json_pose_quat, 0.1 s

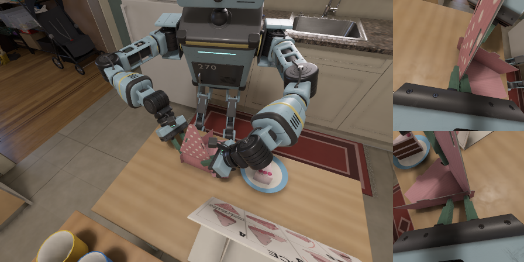R 586 -52 46, 36 55 -76, 83 -56 -1, 25. L 639 37 68, -18 -66 -73, -97 25 1, 1. Base. Camera 967 96 609, -64 -17 -75, -22 98 -3
{"right": {"position": [0.586, -0.052, 0.046], "rotation": [0.169, -0.828, -0.438, -0.305], "gripper": 0.025}, "left": {"position": [0.639, 0.037, 0.068], "rotation": [0.292, 0.569, -0.736, 0.222], "gripper": 0.001}, "base": [0.000, 0.000, 0.000]}

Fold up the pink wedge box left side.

{"right": {"position": [0.566, -0.063, 0.048], "rotation": [0.167, -0.829, -0.435, -0.310], "gripper": 0.033}, "left": {"position": [0.637, 0.034, 0.066], "rotation": [0.294, 0.568, -0.737, 0.221], "gripper": 0.000}}
